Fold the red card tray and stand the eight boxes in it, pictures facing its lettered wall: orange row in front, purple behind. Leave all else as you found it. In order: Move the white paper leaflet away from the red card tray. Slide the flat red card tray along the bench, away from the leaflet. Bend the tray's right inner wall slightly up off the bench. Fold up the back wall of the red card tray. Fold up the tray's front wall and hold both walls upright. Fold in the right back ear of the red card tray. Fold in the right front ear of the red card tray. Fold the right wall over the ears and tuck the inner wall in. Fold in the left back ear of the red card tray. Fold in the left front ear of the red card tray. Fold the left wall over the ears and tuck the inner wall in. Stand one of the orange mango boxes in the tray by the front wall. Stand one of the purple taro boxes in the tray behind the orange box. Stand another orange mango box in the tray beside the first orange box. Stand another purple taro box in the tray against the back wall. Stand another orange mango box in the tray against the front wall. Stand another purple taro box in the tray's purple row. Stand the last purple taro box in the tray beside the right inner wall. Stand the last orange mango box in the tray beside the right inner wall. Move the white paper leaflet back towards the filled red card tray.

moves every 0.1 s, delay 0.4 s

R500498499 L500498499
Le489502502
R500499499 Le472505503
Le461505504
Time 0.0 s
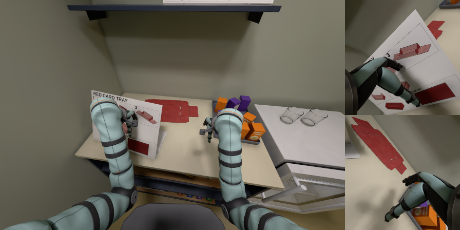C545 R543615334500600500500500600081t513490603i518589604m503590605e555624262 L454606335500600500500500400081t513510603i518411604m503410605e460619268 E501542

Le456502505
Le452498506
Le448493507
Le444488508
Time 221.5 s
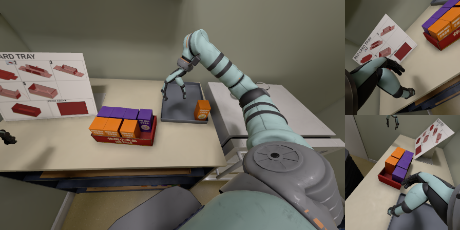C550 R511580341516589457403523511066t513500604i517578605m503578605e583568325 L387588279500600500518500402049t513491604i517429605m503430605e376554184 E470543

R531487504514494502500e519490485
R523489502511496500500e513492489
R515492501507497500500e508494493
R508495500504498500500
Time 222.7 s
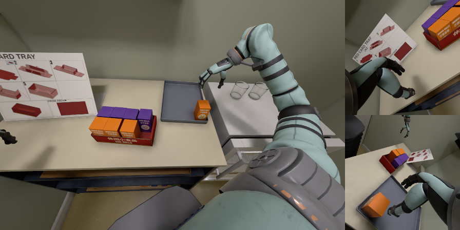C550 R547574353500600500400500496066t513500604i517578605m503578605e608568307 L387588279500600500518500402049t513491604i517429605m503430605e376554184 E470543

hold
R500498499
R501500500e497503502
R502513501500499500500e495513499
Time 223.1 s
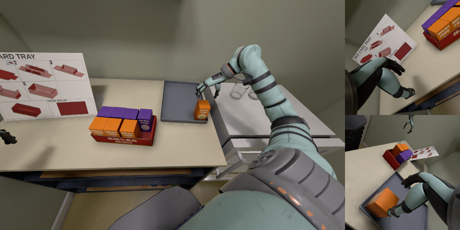C550 R546587352500600500400500496069t513498604i517580605m503580605e607578304 L387588279500600500518500402049t513491604i517429605m503430605e376554184 E470543

R502526502e493521496
R502529501500499500500e493522494
R501525499e493519494
R500514498
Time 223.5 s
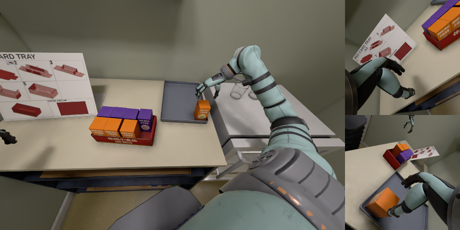C550 R547588353500600500400500496069t513498604i517580605m503580605e606580304 L387588279500600500518500402049t513491604i517429605m503430605e376554185 E470543

hold
R500499499
hold
hold
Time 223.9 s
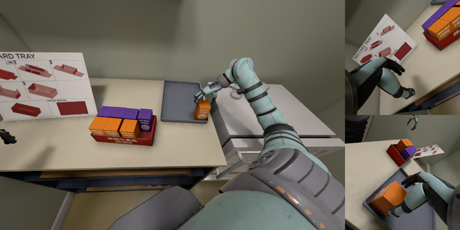C550 R547600353500600500400500494069t513498604i517580605m503580605e604587302 L387588279500600500518500402049t513491604i517429605m503430605e376554184 E470543

R501498499
hold
R501498500
R501498500
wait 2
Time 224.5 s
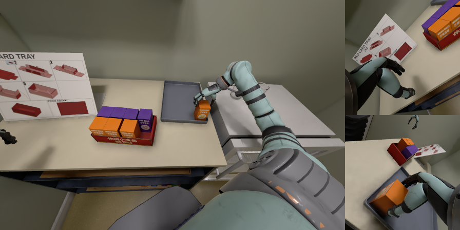C550 R547601353500600500400500494069t513498604i517580605m503580605e604588301 L387588279500600500518500402049t513491604i517429605m503430605e376554184 E470543

Rt500506500i500495500m500495500
hold
Rt500506500i500495500m500495500
Rt500505500i500495500m500495500
Rt500505500i500495500m500495500
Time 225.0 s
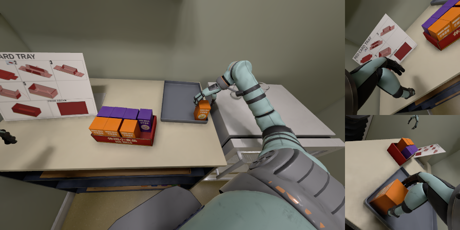C550 R547601354500600500400500494067t513500604i517579605m503579605e604588301 L387588279500600500518500402049t513491604i517429605m503430605e376554184 E470543

Rt500505500i500495500m500495500
Rt500501500i500499500m500499500
Rt500506500i500497500m500499500
Rt500509500i500495500m500498500
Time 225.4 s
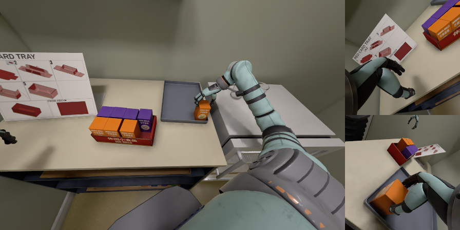C550 R547601354500600500400500494054t513506604i517572605m503572605e604588301 L387588279500600500518500402049t513491604i517429605m503430605e376554184 E470543

hold
R501486499t500509500i500494500m500496500
R501464499
R500449499e507464514
R499444498m500497499e505460515
R494447495e503463512
R485452490500501501500
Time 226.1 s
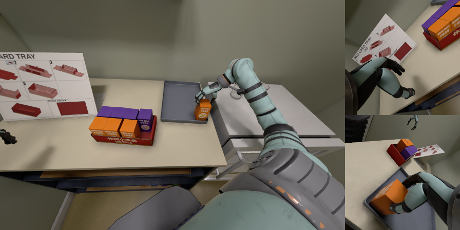C550 R548597353500600500400500494052t513508605i517572605m503572606e605586302 L387588279500600500518500402049t513491604i517429605m503430605e376554184 E470543

R474465483
R463483476500502502500
R456494473e488502512
R454498471499502502500e485505514
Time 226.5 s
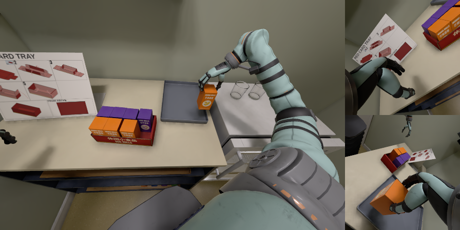C550 R545574352500600500400500495052t512507605i517572605m503572605e607570308 L387588279500600500518500402049t513491604i517429605m503430605e376554184 E470543

R453500471499502503500e482504515
R453500471500502503500e479504517
R454500471500501503500e475503519
R454499471500501504500e471503520
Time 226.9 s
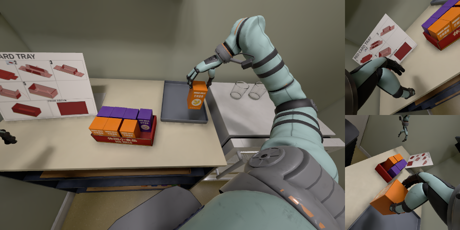C550 R529567342499600500400499497052t512507605i517572605m503572605e605563312 L387588279500600500518500402049t513491604i517429605m503430605e376554184 E470543

R454499471500502503500e466503521
R454500471500502503500e462502521
R453500471500501503500e457502521
R453499470500501503500e452502519
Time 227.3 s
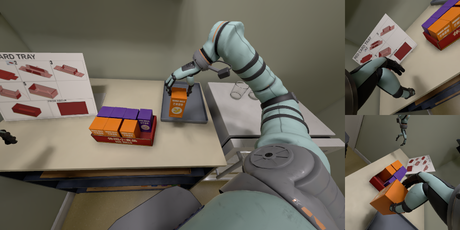C550 R506568328495600500400495500052t512507605i517572605m503572605e592563321 L387588279500600500518500402049t513491604i517429605m503430605e376554184 E470543

R464499476500501503500
R483498488
hold
R501498499
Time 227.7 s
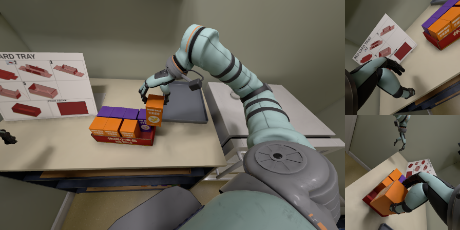C550 R486568316493600500400493503052t512507605i517572605m503572605e574563330 L387588279500600500518500402049t513491604i517429605m503430605e376554184 E470543

hold
R500506500t502509500
R500520502499500500500
R500529503
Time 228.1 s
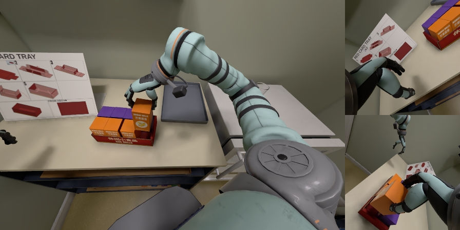C550 R482568313492600500400492503052t512507605i517572605m503572605e570563331 L387588279500600500518500402049t513491604i517429605m503430605e376554184 E470543

R500529502499500500500
R498522501e498522494
R494512501t499509499
R494504501
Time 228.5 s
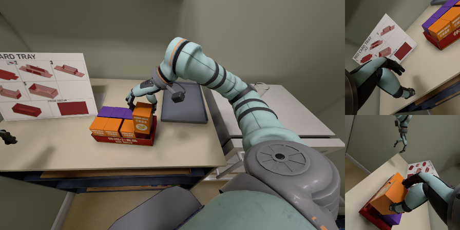C550 R481575314491600499400492503052t514507605i517572605m503572605e570567331 L387588279500600500518500402049t513491604i517429605m503430605e376554184 E470543

R497500501
R499498501
hold
hold
